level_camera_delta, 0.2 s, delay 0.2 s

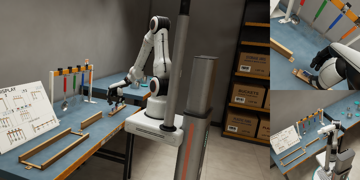R -110 504 1646, -5 100 1, -94 -5 34, 25, tips 21 43 177, 34 89 178, 9 89 178, -14 57 94, -30 56 85. Base. Camera 595, 2 23 97, 100 -10 0

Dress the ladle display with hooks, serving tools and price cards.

R500509500500500500494t500505500i500495500m500495500r500500500l500500500 B500500500
